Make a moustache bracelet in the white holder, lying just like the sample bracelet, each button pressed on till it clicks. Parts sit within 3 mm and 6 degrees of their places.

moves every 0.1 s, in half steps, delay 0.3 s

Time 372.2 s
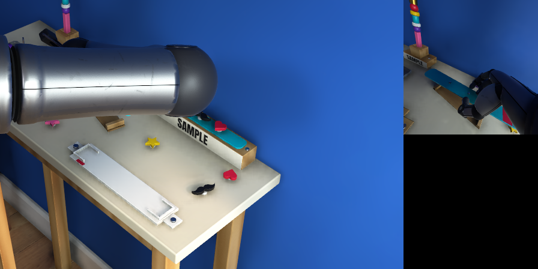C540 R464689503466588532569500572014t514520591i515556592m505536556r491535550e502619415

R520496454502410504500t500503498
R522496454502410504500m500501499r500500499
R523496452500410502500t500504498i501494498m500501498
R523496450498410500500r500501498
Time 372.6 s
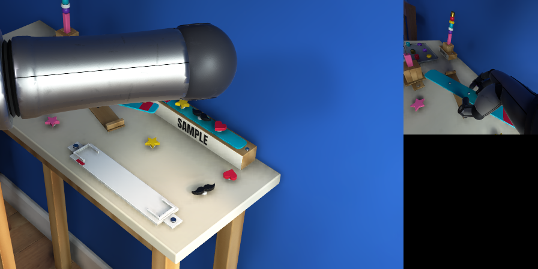C540 R467688495453587512525500597014t514520591i514556592m505536556r491535550e504604412

R521498450496408500500m500500498
R519498448496408500500
R519500448496408500500
R517500448496408500500
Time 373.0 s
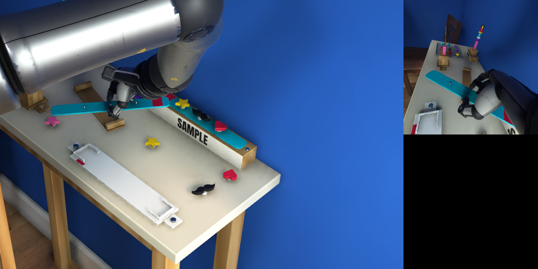C540 R471688486452587488474499597014t514521591i514556592m505537554r491536548e498594422

R515500450496408500500
R513500450496408500500
R511498451496408500500
R511498449496408500500
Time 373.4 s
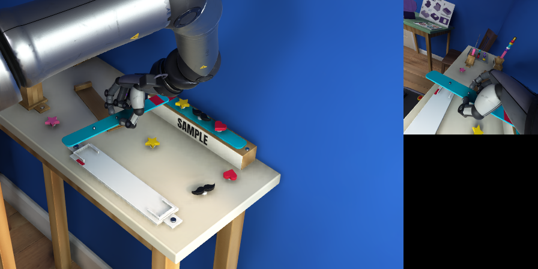C540 R474688477464586465429500570013t514521591i514556592m505537554r491536548e494597430

R511498449496410500500
R511498447496410500500
R511498447498410500500
R511498445498408500500
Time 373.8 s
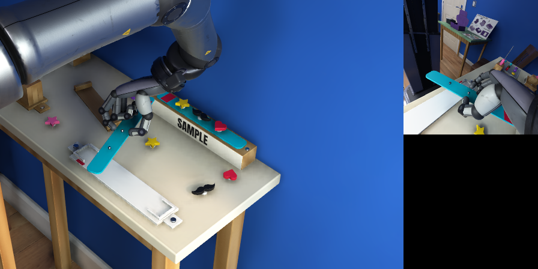C540 R477688468487586450403500525013t514521591i514556592m505537554r491536548e489600437

R511498445498408498500
R511500445498410498500e462466528
R511502449498416498500
R510512455498428498500
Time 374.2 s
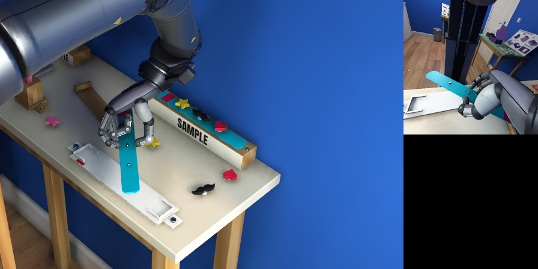C540 R481688459514585450404500473013t514521591i514556592m505537554r491536548e484598442

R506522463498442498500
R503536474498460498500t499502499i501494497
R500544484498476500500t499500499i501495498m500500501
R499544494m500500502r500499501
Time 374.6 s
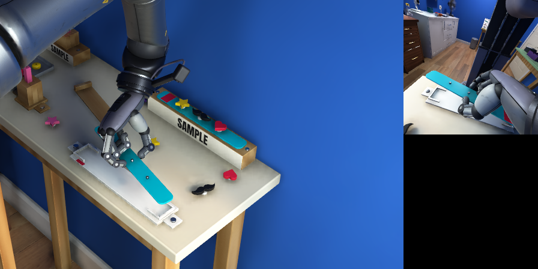C540 R483690451535585460424500435013t514521591i514556593m505537554r491536548e479593445

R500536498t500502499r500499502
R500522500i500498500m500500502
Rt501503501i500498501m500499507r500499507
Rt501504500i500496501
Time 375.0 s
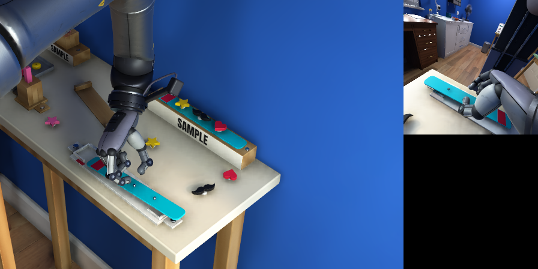C540 R484697449539584463432500427011t514521590i515552591m505537555r491535549e478598447

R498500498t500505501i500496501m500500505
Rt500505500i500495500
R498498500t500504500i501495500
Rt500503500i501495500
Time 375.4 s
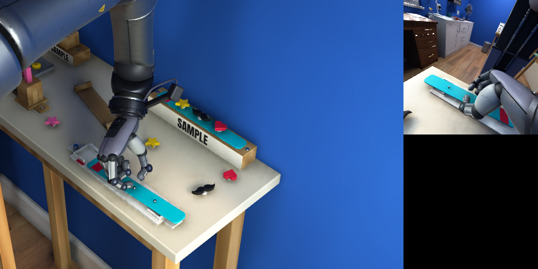C540 R484698449539584463432500427005t514525590i515549592m505536562r491534555e477600447

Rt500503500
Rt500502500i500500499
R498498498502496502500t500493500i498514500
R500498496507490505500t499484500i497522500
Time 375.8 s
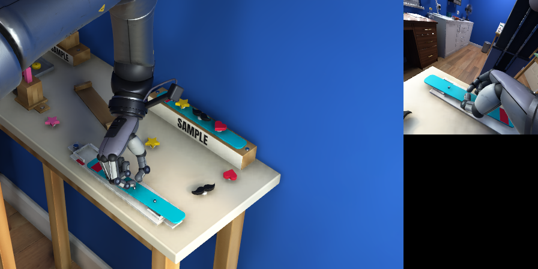C540 R484698449539584463432500427000t514529591i516543592m505537562r491534556e477600447

R500500496507488507500t499486501
Rt499489501
R498504498t499496499
R498506500t500498499
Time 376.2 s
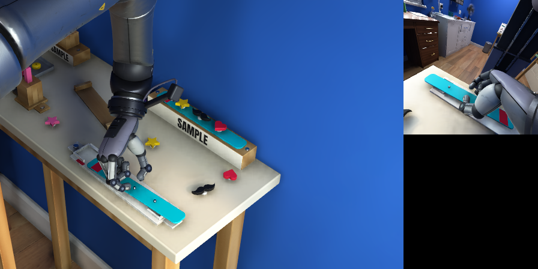C540 R484698449539586467435500424018t514518591i514561592m505537562r491534556e478598447

R498508500
R498508500
hold
hold
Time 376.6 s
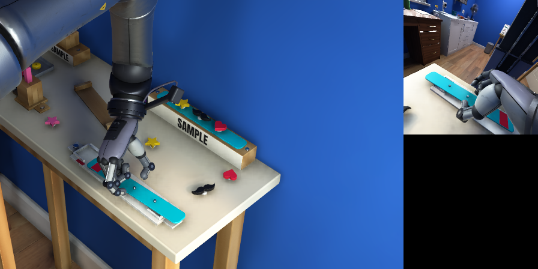C540 R484699449538587468436500423024t513514591i513565592m505537562r491534556e478599447

hold
R498500498
R498504498
R498508500
R498510500
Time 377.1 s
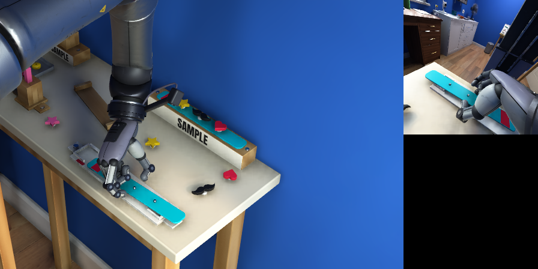C540 R484700449538587468436500423024t513514591i513565592m505537562r491534556e478600447

R500508500
hold
R500502500
hold
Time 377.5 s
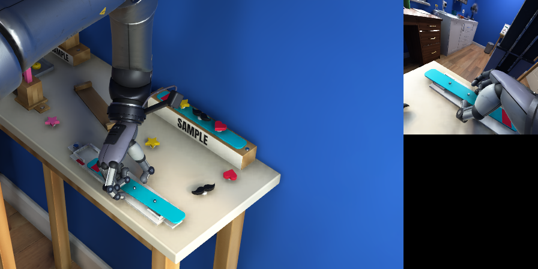C540 R484702449538587468436500423024t513514591i513565592m505537562r491534556e478601447

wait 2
Rt501505500i501495500
hold
Ri500494500
Rt500502500i500494500
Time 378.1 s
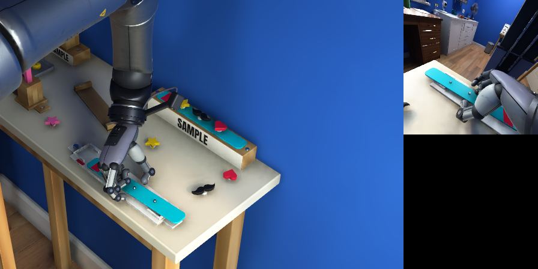C540 R484702449538587468436500423023t514515591i513564592m505537562r491534556e478601447

Ri501494500
Rt500502500i501494500
Ri500499500
R498500500t500501499i500498498r500500499
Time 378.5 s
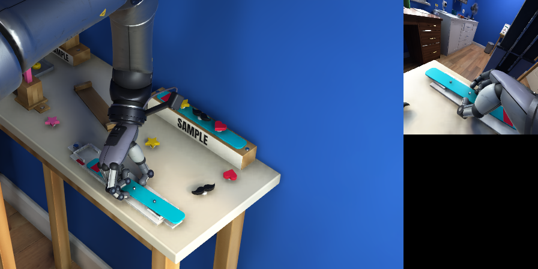C540 R484702449538587468436500423015t514519591i514557592m505537562r491534556e478601447

Rt499502499i500497498m500500497r500500497
Rt500503499i501495498
hold
Rm500500497r500500498
Ri501496499r500500498
Ri500496499
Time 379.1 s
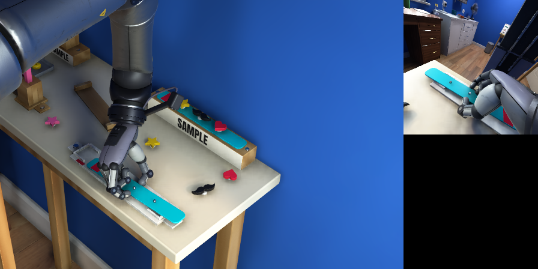C540 R484702449538587468436500423014t514520591i515556592m505537559r491534553e478601447

Ri500495499
Rr500501499
Rt500503498i501494498m500500499
Rm500500498r500501498
Rt500504498
Rm500501498r500501498
hold
Rm500501498
hold
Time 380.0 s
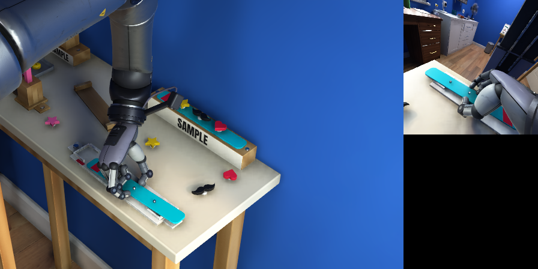C540 R484702449538587468436500423014t515520591i515556592m505538554r491536548e478601447

hold
R498498500500504498500
R498494504498508496500
R497492506495510494500
R495492509495510494500t499501498i500496498m500499501r500499500
R489494513m500499502r500499501
R482496518t499501499m500499503r500499502
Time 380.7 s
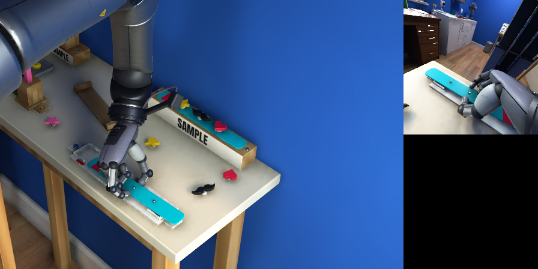C540 R484701450538586466433500425014t515520591i515556592m505538553r491536548e478602447

R474498525i501495498
R470500527502500502500
R474502523504500504500
R479504516507502507500
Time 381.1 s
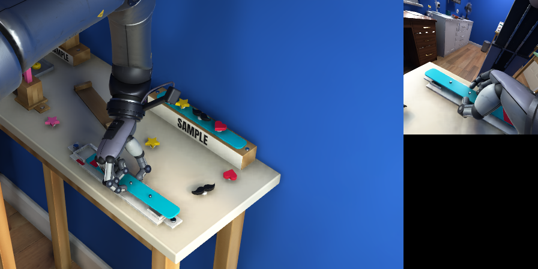C540 R482701452539585464431500427014t514520591i514556592m505537556r491535550e476603449

R489504507507502507500
R494504501507502505500
R498502500504498504500
R500500502502496502500
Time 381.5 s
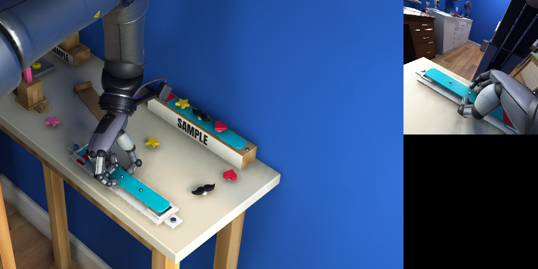C540 R478701455536587466431500428014t514520591i515556592m505537556r491535550e475604449

R500500502
R498500500502500500500
hold
hold
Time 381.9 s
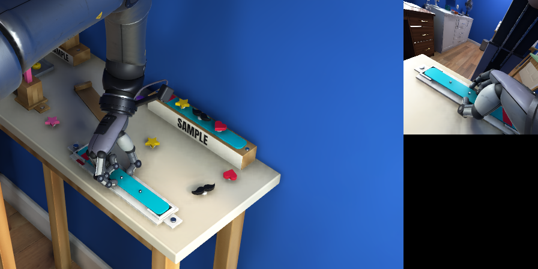C540 R478702456535588468432500427014t514520591i515556592m505537556r491535550e476603449

hold
Ri501497499m500500501
R498496500t500501500i500499500m500500501
Rt500499500i500501500m500500499
Rt500497500i500502500m500500499
Rt499495501i499504500
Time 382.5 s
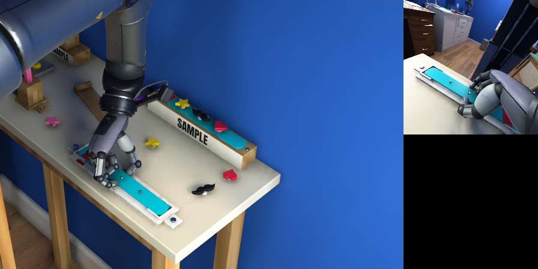C540 R478702456535588468431501427014t514520591i515556592m505537557r491535550e476603449

Rt499494500i499508500m500500503r500499502
Rt499497499i499507499m500500504r500499504
Rm500500505r500499504
Rr500500503
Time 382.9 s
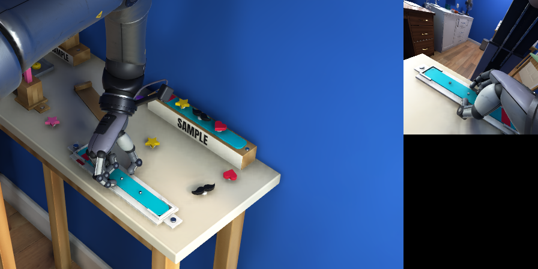C540 R478702456535588468431501427020t514516592i514560593m505537556r491535550e476603449

Rm500500502r500500502
R498494498t500501500i500498500
R498484498t500504500i500496499m500500499r500500499
R502472500500504502500t500501500i500499500m500500501r500500501
R508464499502512504500t500503500i500497500m500500499r500500499
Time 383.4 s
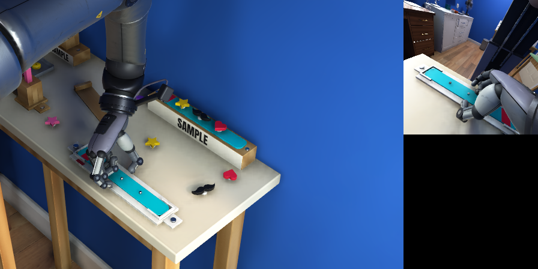C540 R478702456535588468431501427024t513514590i514565591m505537561r491534555e476603449

R516462498509524509500t500501500i500499500m500500501r500500501
R528466497515538513500t501500500i500498500
R538476496522552516500t501500500i500501500
R546486496526564518500i500501500
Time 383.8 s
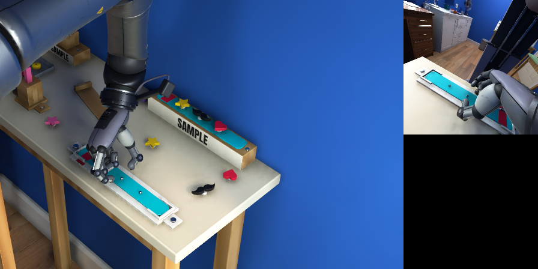C540 R479698455532589468429500430020t513517590i514562591m505537561r491534555e479598446

R552492495532572515500
R554496495535576513500
R554496493537576508500
R551498491539576506500i500499500
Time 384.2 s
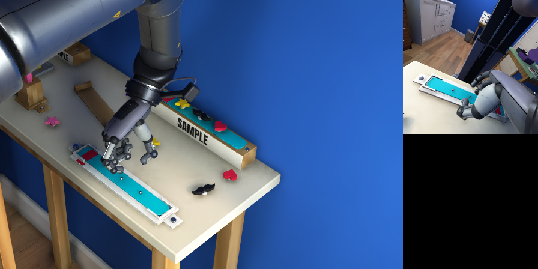C540 R484694455515595472411500454019t514517590i514562591m505537562r491534555e491595435

R549498491538576502500
R550498493538578498500
R548498493537578492500
R546498494537578488500
